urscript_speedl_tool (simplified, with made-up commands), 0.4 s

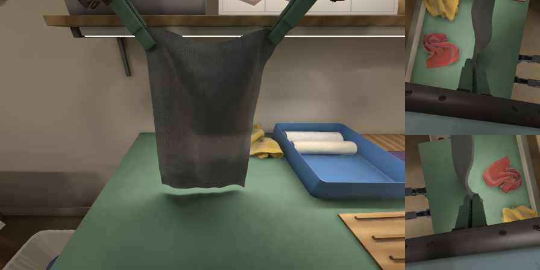R 124 -3 307, -53 84 12, 0 -14 99, 3. L -96 5 312, 53 84 11, 0 13 -99, 3. Base. Head 0 33. Camera 432, 0 54 84, 100 0 0

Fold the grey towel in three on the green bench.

right: speedl(in_tool([0.000, 0.000, 0.000, 0.00, 0.00, 0.00]), a=5)
right: rq_move(255)
left: speedl(in_tool([0.000, 0.000, 0.000, 0.00, 0.00, 0.00]), a=5)
left: rq_move(246)
set_base([0.000, 0.000, 0.000])
set_head([0.00, 0.00])
